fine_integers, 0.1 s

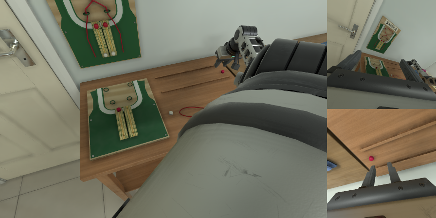R 270 -743 865, 32 -28 -90, 66 75 0, 34. L 398 93 1147, 55 -83 -7, -78 -54 32, 110. Base. Head -52 52. Camera 87 -59 1342, 38 -48 -79, -78 -62 0
26997,-74320,86511,9600,25454,-2162,3359,39844,9328,114694,17366,-5915,13520,11000,0,0,0,-9025,9072

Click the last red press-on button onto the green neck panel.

25633,-77417,85305,9990,25193,-2254,3359,39847,9325,114689,17368,-5914,13520,11000,-8,-1,-3,-9007,9062
